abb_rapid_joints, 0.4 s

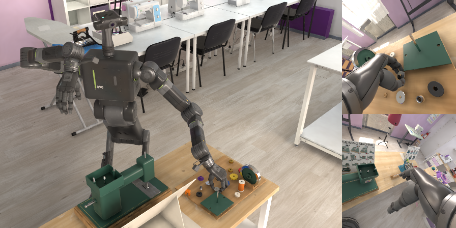R joints 121 13 -85 79 -97 92 -114, 504 9 534, 0 0 -100, 100 0 0, 96, tips 15 -12 123, 21 106 124, 4 106 125, -13 107 122, -28 104 102. L joints 3 47 4 78 12 -71 70, 377 634 24, 0 0 -100, -28 -96 0, 22, tips 15 -28 124, 24 -64 125, 6 -65 125, -9 -40 62, -21 -40 56. Torso joints 372. Base. Camera 1722 621 1280, -84 -14 -52, -16 99 -1
T_ROB_R: MoveAbsJ [120.7,12.9,-85.5,78.8,-96.7,91.7,-114.2], vmax, fine, tool0;
T_ROB_R: g_MoveTo 96.0;
T_ROB_R: Set_thumb [15.0,-12.1,123.1];
T_ROB_R: Set_index [21.1,105.6,124.2];
T_ROB_R: Set_middle [4.0,106.3,125.3];
T_ROB_R: Set_ring [-12.5,106.7,121.6];
T_ROB_R: Set_little [-28.1,104.4,102.2];
T_ROB_L: MoveAbsJ [2.6,46.9,3.6,78.1,11.9,-71.4,69.7], vmax, fine, tool0;
T_ROB_L: g_MoveTo 21.9;
T_ROB_L: Set_thumb [15.2,-27.5,123.9];
T_ROB_L: Set_index [24.1,-64.1,125.1];
T_ROB_L: Set_middle [5.7,-64.8,125.1];
T_ROB_L: Set_ring [-9.5,-40.1,61.5];
T_ROB_L: Set_little [-20.7,-40.0,55.9];
Set_torso [371.7];
Set_base [0.0,0.0,0.0];

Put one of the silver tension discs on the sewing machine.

T_ROB_R: MoveAbsJ [120.7,12.9,-85.4,78.9,-96.7,91.7,-114.2], vmax, fine, tool0;
T_ROB_R: Set_thumb [14.9,-12.0,123.1];
T_ROB_L: MoveAbsJ [2.4,47.6,4.2,80.1,12.7,-73.4,69.3], vmax, fine, tool0;
T_ROB_L: g_MoveTo 7.2;
T_ROB_L: Set_thumb [16.1,-38.1,121.3];
T_ROB_L: Set_index [23.2,-58.5,123.2];
T_ROB_L: Set_middle [5.6,-58.6,123.1];
T_ROB_L: Set_ring [-9.5,-40.1,58.6];
T_ROB_L: Set_little [-20.9,-40.5,52.9];
Set_base [-0.2,0.0,0.0];
